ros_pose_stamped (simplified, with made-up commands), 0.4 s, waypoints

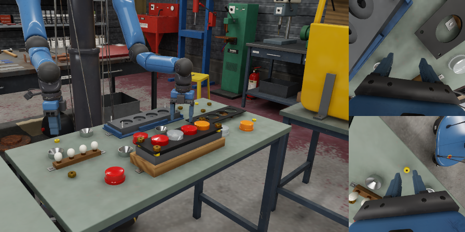R 582 -23 54, 0 0 -100, -100 0 0, 32. L 484 482 54, 0 0 -100, 34 94 0, 70. Base. Camera 1698 269 525, -93 14 -35, 14 99 3
right_pose: {position: {x: 0.5825, y: -0.0230, z: 0.0543}, orientation: {x: -0.708, y: 0.706, z: 0.001, w: 0.001}}
right_gripper: {position: 0.0316}
left_pose: {position: {x: 0.4841, y: 0.4818, z: 0.0539}, orientation: {x: -0.173, y: -0.985, z: 0.000, w: 0.002}}
left_gripper: {position: 0.0700}
base: {forward: 0.0000, left: 0.0000, turn_left: 0.000}

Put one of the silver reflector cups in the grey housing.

right_pose: {position: {x: 0.5827, y: -0.0225, z: 0.0271}, orientation: {x: -0.708, y: 0.706, z: 0.001, w: 0.001}}
left_pose: {position: {x: 0.4958, y: 0.4514, z: 0.0560}, orientation: {x: -0.125, y: -0.992, z: 0.001, w: 0.002}}
